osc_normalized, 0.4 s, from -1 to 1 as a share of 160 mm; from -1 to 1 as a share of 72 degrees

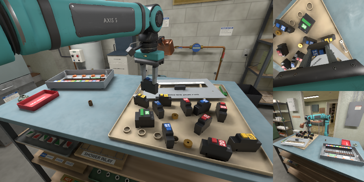R 597 -3 1047, 0 -1 -100, 2 100 -1, 44. Base. Camera 191 -280 1268, 66 57 -49, 63 -78 -6

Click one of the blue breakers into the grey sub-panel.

[-0.087, 0.599, 0.001, -0.003, -0.005, -0.118, 0.38, 0.000, 0.000, 0.000]
